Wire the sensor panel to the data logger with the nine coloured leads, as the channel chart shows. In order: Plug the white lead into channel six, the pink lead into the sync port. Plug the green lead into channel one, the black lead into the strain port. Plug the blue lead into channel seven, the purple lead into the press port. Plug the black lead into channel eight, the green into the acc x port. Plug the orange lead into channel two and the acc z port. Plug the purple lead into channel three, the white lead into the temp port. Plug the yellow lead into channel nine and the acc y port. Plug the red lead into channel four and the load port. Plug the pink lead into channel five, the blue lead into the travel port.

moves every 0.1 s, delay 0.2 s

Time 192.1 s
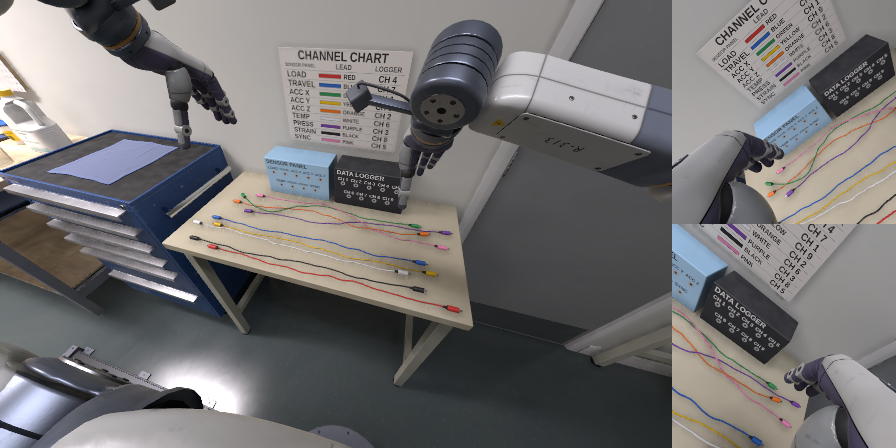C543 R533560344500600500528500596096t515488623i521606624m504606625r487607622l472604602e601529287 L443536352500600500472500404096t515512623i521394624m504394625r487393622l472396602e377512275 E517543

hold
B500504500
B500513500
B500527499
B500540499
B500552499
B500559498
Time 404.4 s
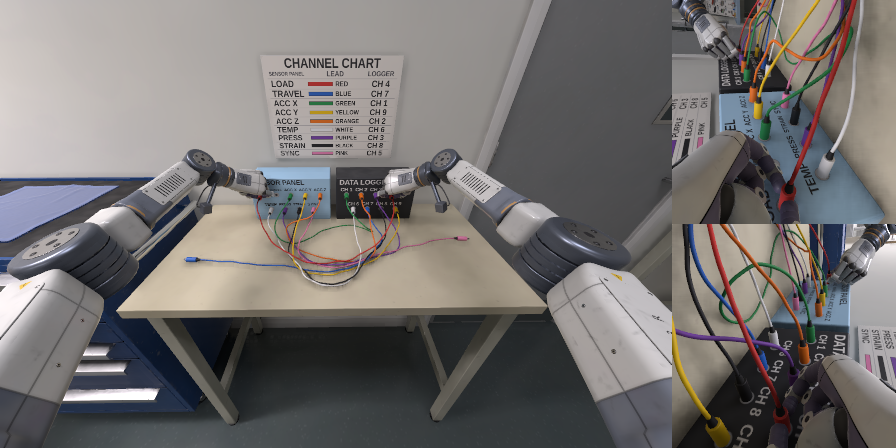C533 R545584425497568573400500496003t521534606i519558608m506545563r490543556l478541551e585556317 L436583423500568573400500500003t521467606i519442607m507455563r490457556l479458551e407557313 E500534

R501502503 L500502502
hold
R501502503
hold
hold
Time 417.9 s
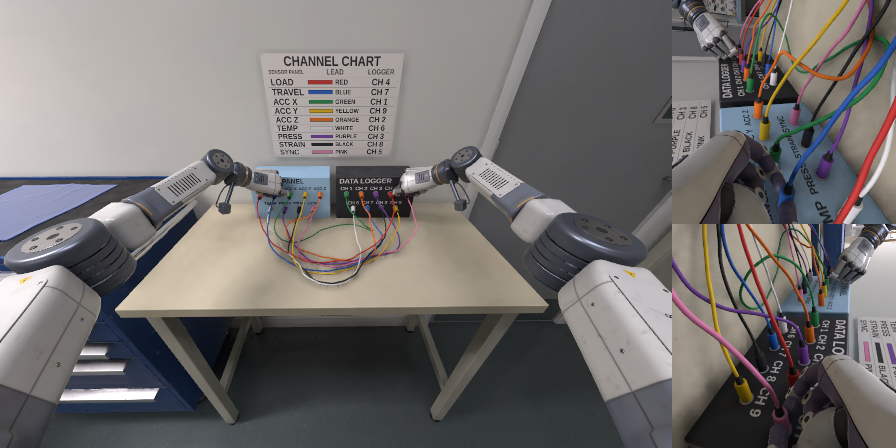C533 R558583425497569572400500496003t521534606i519558607m506545563r490543556l478542550e587554315 L448583423500568574400500499003t519466606i519442608m507455562r490457556l478458551e407555313 E500534

R504507514
R504507513
R503505508 L498506508
R501504503 L499504503
R501504502 L499504502
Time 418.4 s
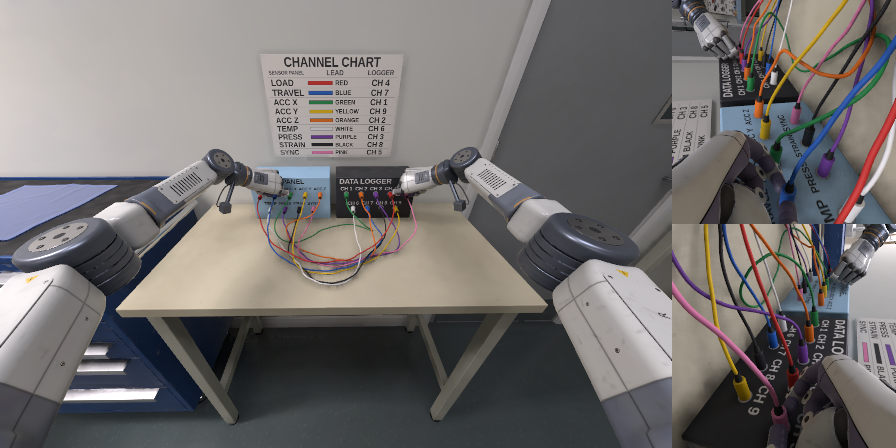C533 R558582426497567574400500495003t521534606i519558607m506545563r490543556l479542550e586554316 L448582424500567574400500499002t519466606i519442608m507455562r490457556l478458551e409555314 E500534

L499504502
hold
R500503503
hold
hold
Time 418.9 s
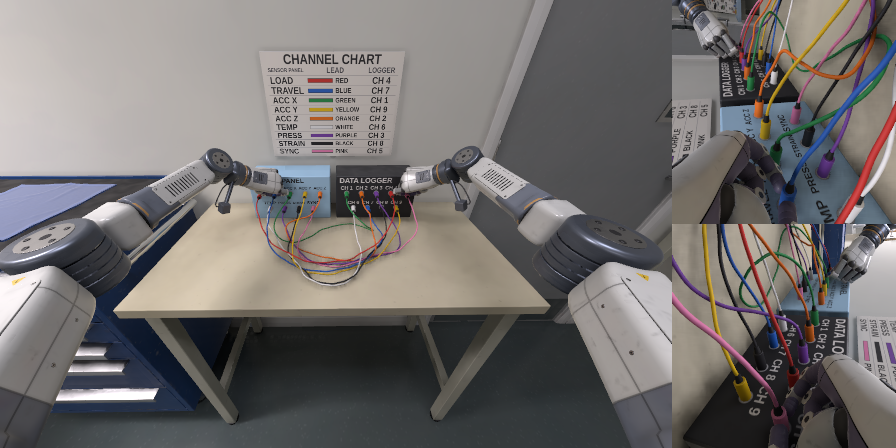C533 R558582424498568573400500497002t520534607i518558608m506545563r490543556l479542550e590554313 L449582421499568574400500499002t519466607i519442608m507455562r490457556l478458551e406554310 E500534

R500503500 L500503501
R499502498 L500503500e497496498
R499502498
hold
hold
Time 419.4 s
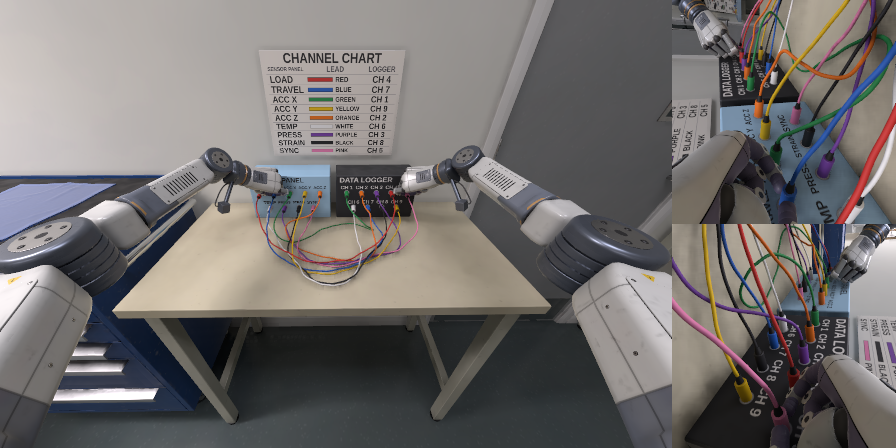C533 R558582423498569573400500497002t519534607i518558608m506545563r490543556l478542550e592553311 L449582421499568574400500498002t519466607i518442609m507455562r490457556l478458551e405553309 E500534

Rt502515491i503485491 L500503501t501485491i503515491
R499501500t501505497i501495497 Lt500495497i501505497
R499500500t500499500i500501500 L500502501t500501500i500499500
R499499499t500497500i499503500 L500501500t500503500i500497500
R499494496t500495500i499506500e507493497 L500495496t500505500i499494500
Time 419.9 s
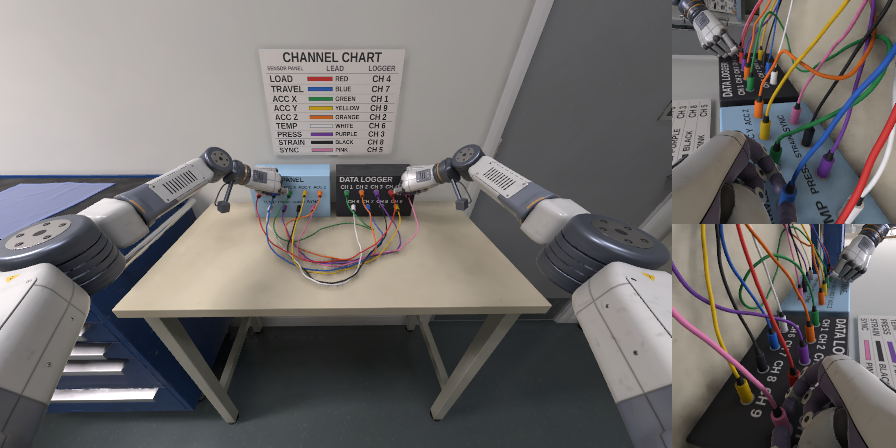C533 R558582423498569572400500497002t518534607i519558609m506545563r490543556l478542551e591553312 L449582421499568574400500499002t518466607i518442608m507455562r490457556l478458551e405553309 E500534

R500489491t500493501i499508499m500499505r500498503l500499504e515490492 L499488490t500508502i499491500m500501505r500502503l501502502
R501483479501503500500t499495500i499505499m500498507r500499503l500499503e533485481 L499482476500497500500t499505500i499494499m500501506r500502506l500501503
R502483466501506500500t500499499m500499509r500498506l501498506e546485470 L499482462500493500500t499501500m500500506r500501505l501502506
R503483457501511500500m500500506r500499503l500499503 L494483453501489500500t499498499m500500506r500501503l500501505
R505484453501514500500m500501504r500500502 L486484451501486500500i500501500m500500505r500500502l500501502
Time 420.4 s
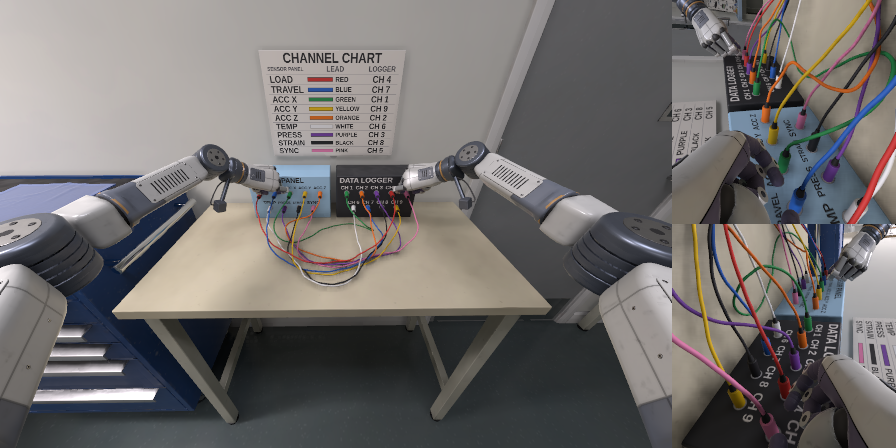C533 R558578417500569572400500500013t517526607i517566608m506543568r490542559l478541553e598550308 L448578415497568573400500496014t518474607i517434608m507456567r490459560l478460553e400550306 E500534

R506486452501516500500t500501500r500500502l500500502 L479486452500484500500m500501505r500500502l500500502
R508487452501517500500m500500502 L475486454500484499500r500500503
R509488453501517500500r500500502e524471462 L473488455500484499500
R510490454500517500500r500500502l501500502 L472491456499483500500r500500502l500500502
R509494460500515501500 L475495462499485500500r500500502
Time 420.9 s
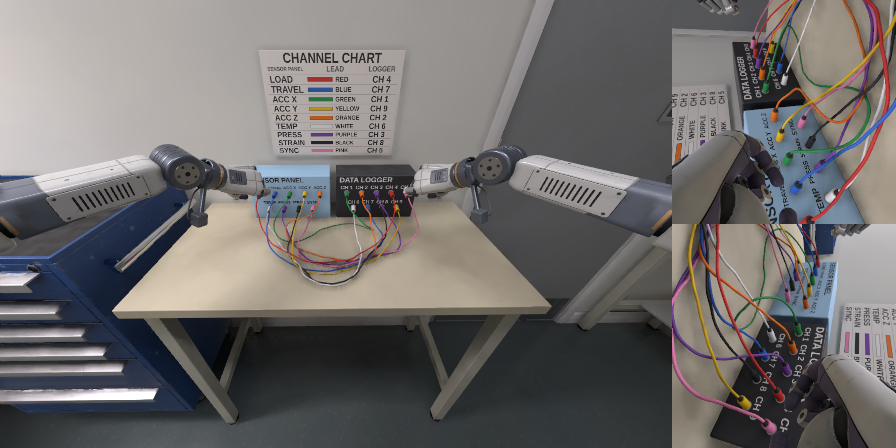C533 R562571395519567572403501525012t518528606i517566608m506544574r490541563l478540558e619538289 L439570392479566572404500472011t517472607i517435608m507457574r490459564l478461558e380538287 E500534

R508498469500512501500 L481498471500488500500
R505500483500507500500r500499501 L489500484l501500500
hold
R500500500500501500500 L499500500499499500500
hold
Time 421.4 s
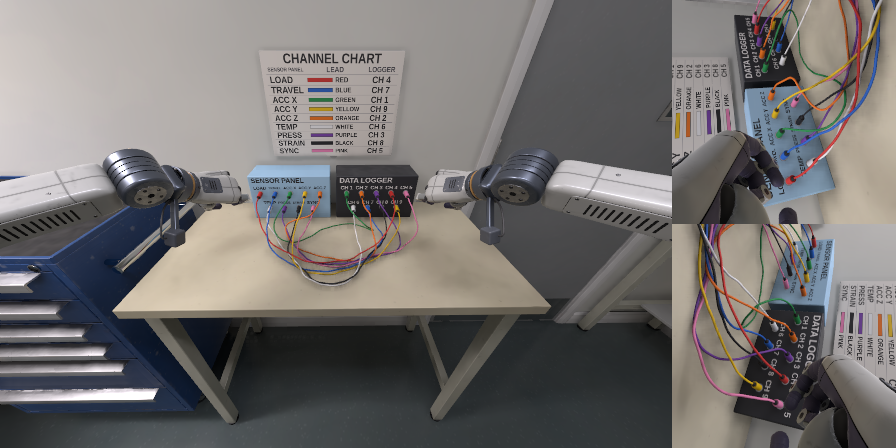C533 R566569379532566568410500543011t518528606i517566608m506543574r490541565l479540559e627533276 L429568377466566567411500454011t517472607i517435608m507457574r490459566l479461560e371537273 E500534

hold
hold
L503510502500503500500
L508520507500507500500
L520522519500511500500e511501519
L533515532500513500500e522495532
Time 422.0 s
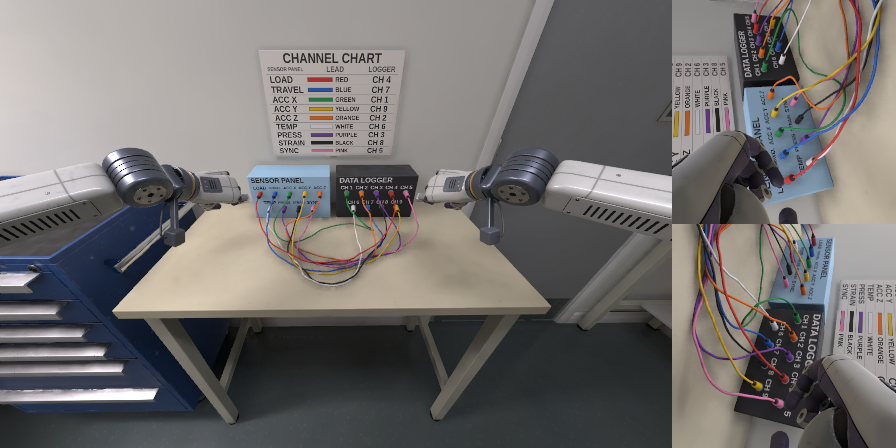C533 R566569379532566568410499543011t518528606i517566608m506543574r490540566l479540559e627533276 L429569377466567566411500454011t517472607i517435608m507457574r490459566l479461559e371537273 E500534

L542507539500515500500
L545503540500515500500
L543500540500515500500
L541500542500515500500
L534502546501515500500
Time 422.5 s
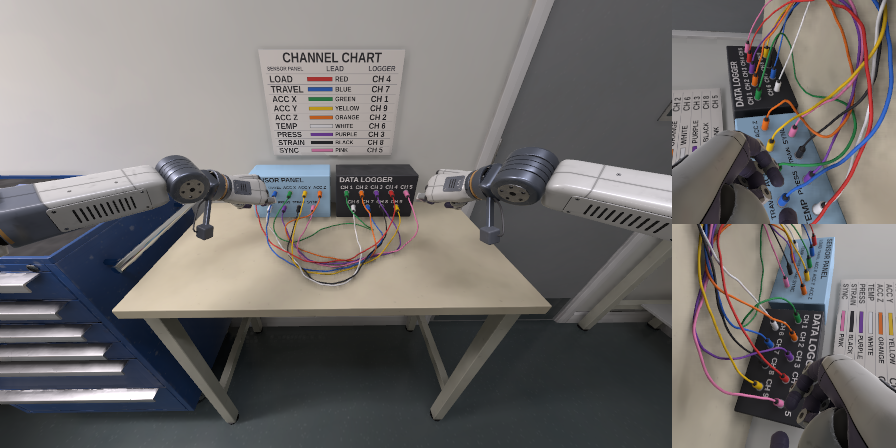C533 R566568379532566567410500543011t518528606i517566608m506543574r490540566l479540559e626533276 L445576392481567572403500475011t517472607i517435608m507457574r490459566l479461559e381537288 E500534

L526506549501514500500
L514514543501509500500
L505518532e531518520
L499516519
L499509510501500500500
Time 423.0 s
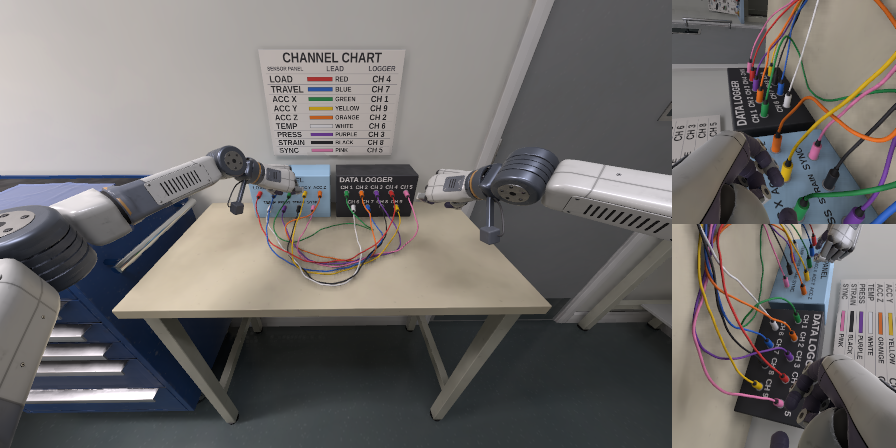C533 R566568379532566567410500543011t518528606i517566608m506543574r490540566l479540559e627533276 L461578413498567574400500498011t517472607i517435608m507457574r490459566l479461559e402548307 E500534

L499505504
hold
hold
L498503500t501495500i501505500
L498503501
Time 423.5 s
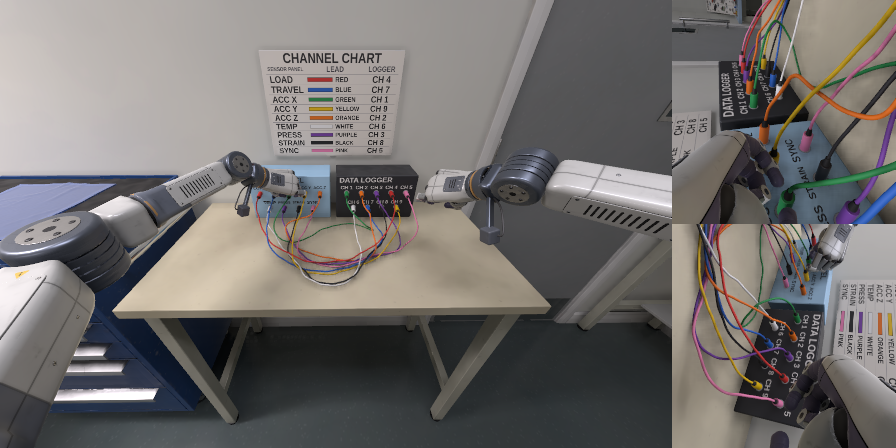C533 R566568379532566568410500543011t518528606i517566608m506543574r490540566l479540559e627533276 L461583419499567574400500498010t517471607i517435608m507457574r490459566l479461559e407552310 E500534

L498503501
Lt500503500i500505500
Li500505500
Lt500503500i499500500
Lt501496498i501503497m500500499r500500499l500500499
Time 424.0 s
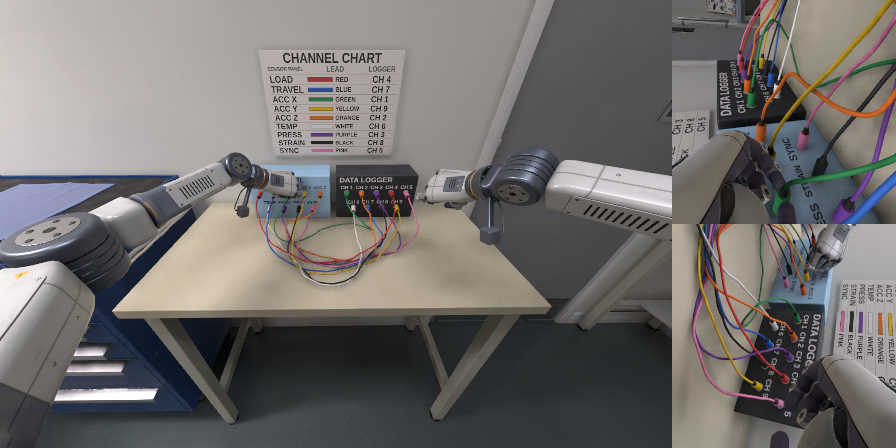C533 R566568379532566568410500543011t518528606i517566608m506543574r490540566l479540559e627533276 L461583419499567574400500498004t517468606i518441608m507457574r490459566l479461559e407552310 E500534

Lt502490496i502507495m500500497r500500497l500500497
Lt502487494i503512493
Lt501491496i502510495m500500497r500500497
Lt500494498i499508497m500500497r500500497l501499498
Lt500493497i497508496m500500497l501499498
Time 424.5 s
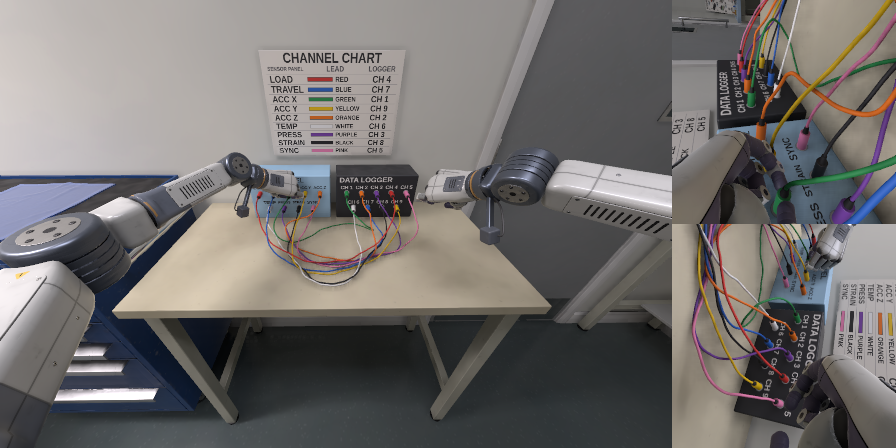C533 R566569379532566568410500543011t518528606i517566608m506543574r490540566l479540559e627533276 L461583419499567574400500498001t518466605i522442607m507457572r490459563l479461557e407552310 E500534

L500499501t501494497i499508496m500500497r500500497l501499498
L499499503t502493497m500500497r500500497l500500498
L499499505t502492496i502510494m500500497l500500498
L498499506t501490495i502512493m500500497r500499497l500500498
L498500506t501488494i503513492m500500497l500500498
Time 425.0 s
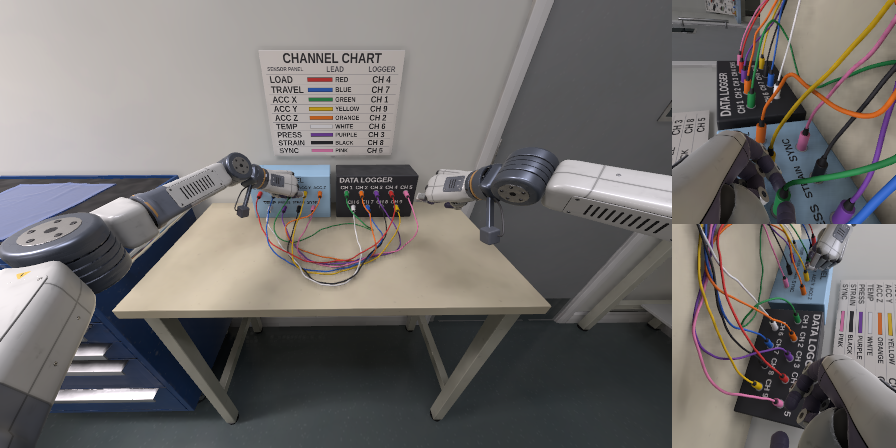C533 R566568379532566568410499543011t518528606i517566608m506543574r490540566l479540559e627533276 L461583419499567574400500498002t518466606i518442608m507457567r490460559l479460554e407552310 E500534

L497500506t500486493i503515491m500499498l500499498
L497501506t500485492i504516490m500499498r499499499
L497501507t500483490i504518488m500499499r499499499l500499499
L497501508t500483491m500499499
L497501510r500499499
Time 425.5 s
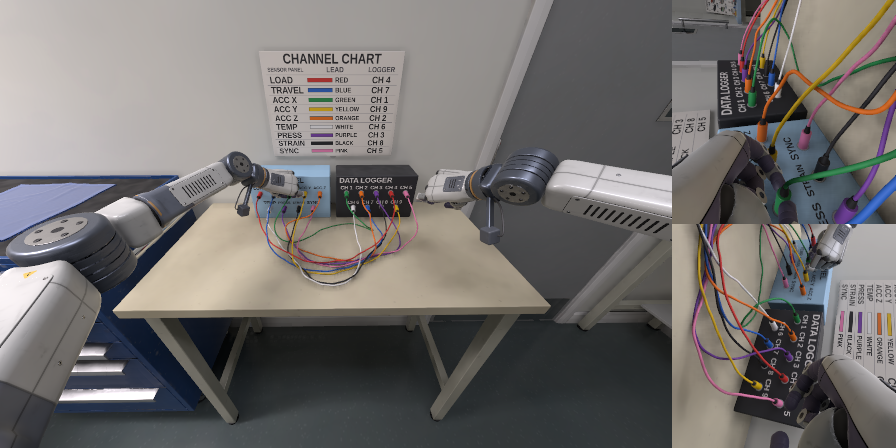C533 R566568379532566568410499543011t518528606i517566608m506543574r490540566l479540559e627533276 L461583420499567574400500499002t519466606i518442608m507456563r490458557l479459551e409553311 E500534

L497501508
L498501504
L498501502
hold
hold
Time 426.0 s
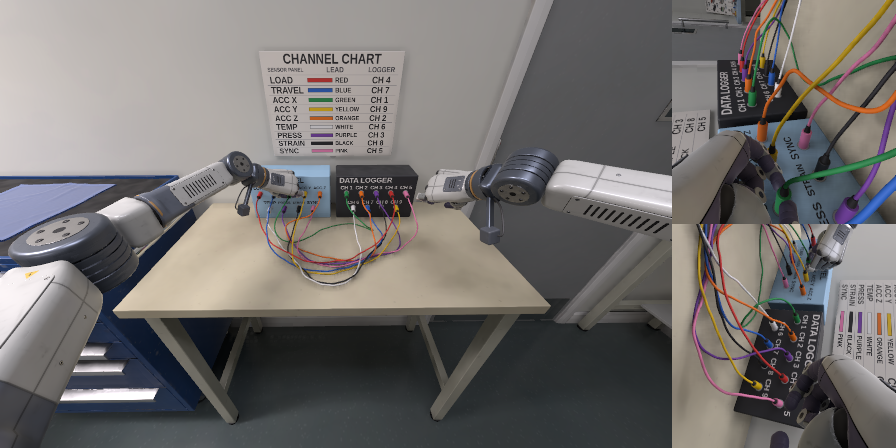C533 R566568379532566568410499543011t518528606i517566608m506543574r490540566l479540559e627533276 L461583420499567574400500499003t520466606i519442607m507455563r490457556l478458551e409553311 E500534

hold
L500501500
L500500498
L500500497t500482490
L500500498t500486492i503514491
hold
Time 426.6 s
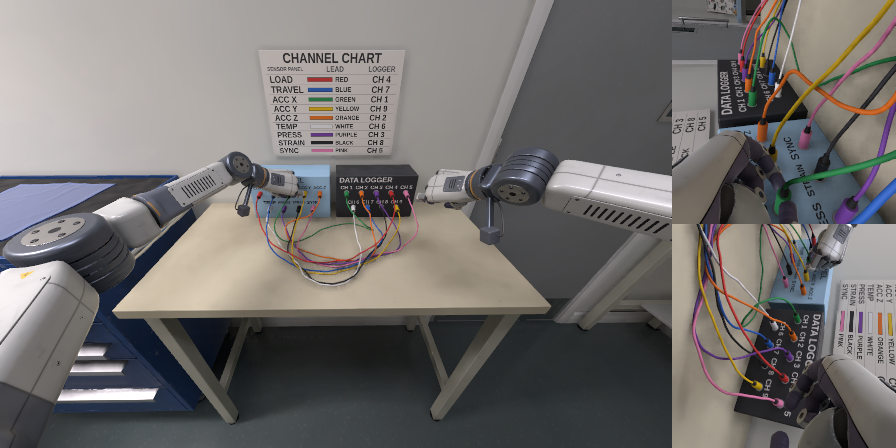C533 R566569379532566568410500543011t518528606i517566608m506543574r490540566l479540559e627533276 L461583420499567574400500498003t519466606i518442608m507455563r490457556l478458551e408552310 E500534

Lt501484491i503516489
Lt502482490i504518488
Lt501491495i502510494
L501500500t500501500i499500500
L500499501t500503500i499498500
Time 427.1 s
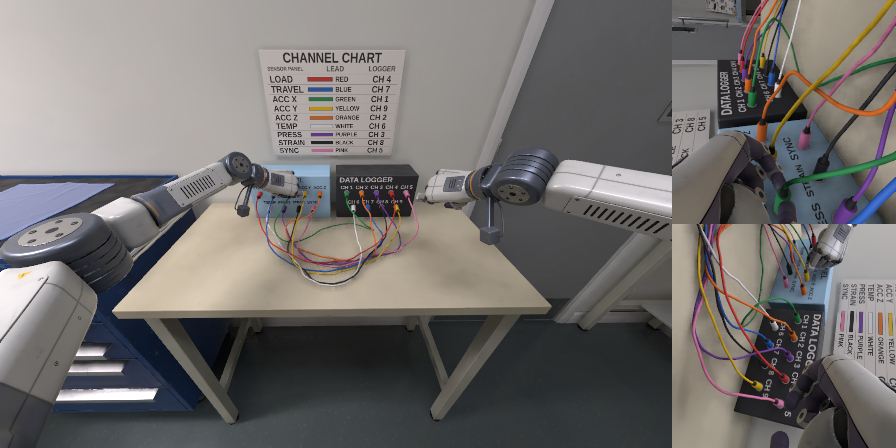C533 R566569379532566567410500543011t518528606i517566608m506543574r490540566l479540559e627533276 L461583419499567574400500498002t519466606i519442608m507455563r490457556l478458551e408552310 E500534

L500499500t500505501i499495500
L500496498t499507501i499492499m500501503r500501502l500501501
L500491494t499504500m500501506r500503503l501503503
L499485483500498500500t499503500i500497500r500502506l501502505e482484490
L498481469500496500500t499500500m500500506r500501504l500501504e470475481
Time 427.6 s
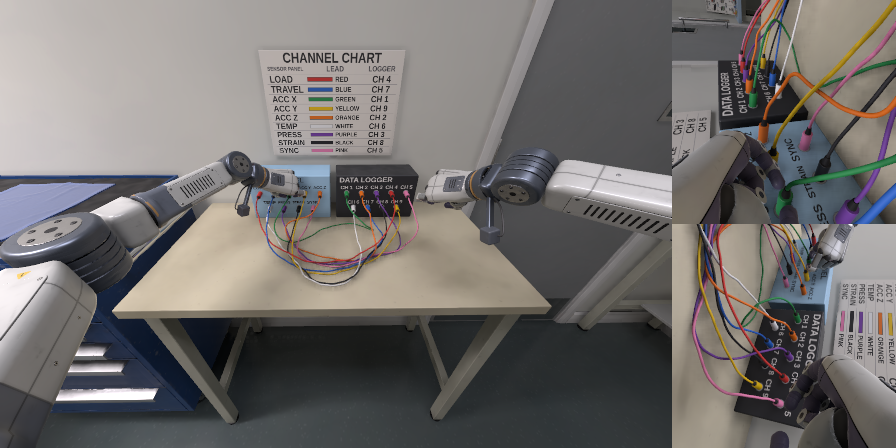C533 R566569379532566567410500543011t518528606i517566608m506543574r490540566l479540559e627533276 L461582419499567574400500498011t518471607i518436608m507456564r490458557l478459551e407552310 E500534

L492482459500493500500m499500506r500500503e462470473
L483485457500490500500t500499500r500500502l500499503e461468467
L474488459500488500500r500500502e464472466
L468488463499487500500m500500501r500500502l501500502e468475465
L465489465499486499500m500500501r500500502l500500501
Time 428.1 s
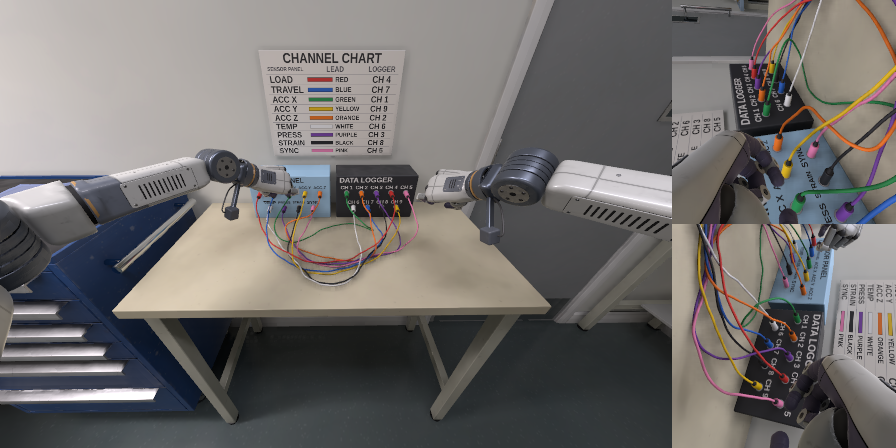C533 R566569379532566568410499543011t518528606i517566608m506543574r490540566l479540559e627533276 L456574403490566574401500487012t517472607i518434608m506456573r490460563l478460557e394541300 E500534

L464490467499486499500r500500502l500500501
L463493466499486500500r500500502l500500501
L463494467499486500500
L466496470499488500500
L473499476499490500500l500501501
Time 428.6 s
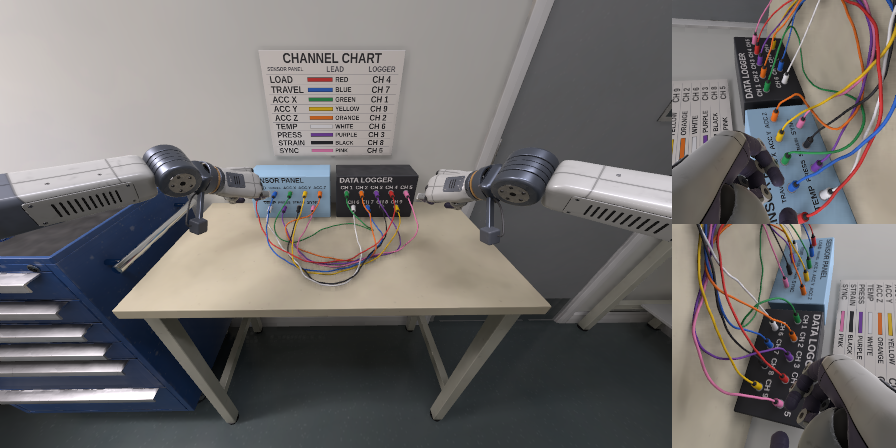C533 R566569379532566568410499543011t518528606i517566608m506543574r490540566l479540559e627533276 L438570385474567570406500465011t518472606i518434608m506456574r490460566l478460559e379533283 E500534

L483500485500494500500
L493500493500497500500
hold
R500500500
hold
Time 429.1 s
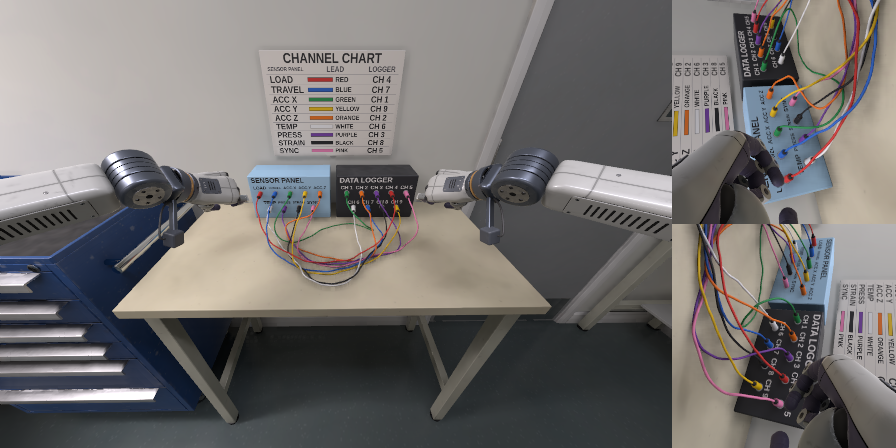C533 R566569379532566568410500543011t518528606i517566608m506543574r490540566l479540559e627533276 L428569376466567566411500454011t518472606i518434608m506456574r490460566l478461560e371535272 E500534

hold
hold
hold
hold
hold
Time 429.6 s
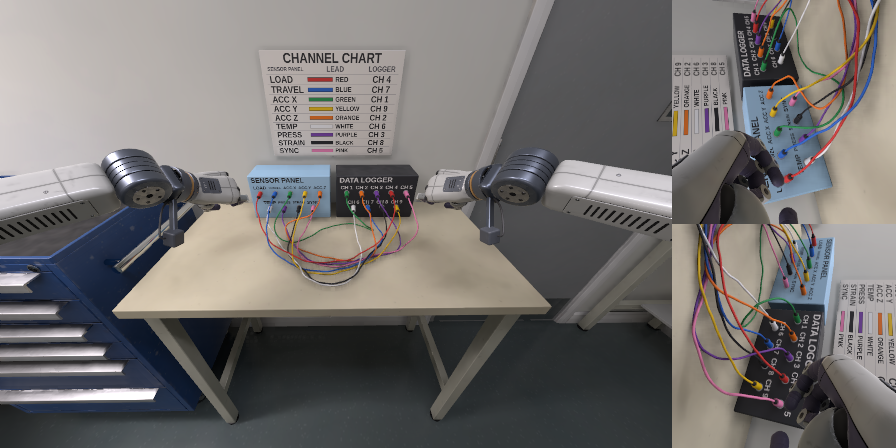C533 R566569379532566568410500543011t518528606i517566608m506543574r490540566l479540559e627533276 L429569377466567566411500454011t518472606i518434608m506456574r490460566l478461560e371535272 E500534

hold
hold
hold
hold
hold
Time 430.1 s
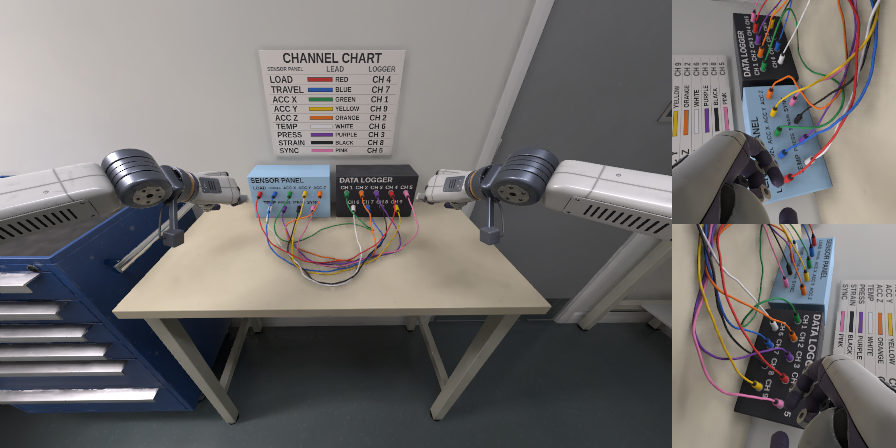C533 R566569379532566568410500543011t518528606i517566608m506543574r490540566l479540559e627533276 L429569377466567566411500454011t518472606i518434608m506456574r490460566l478461560e371535272 E500534

done
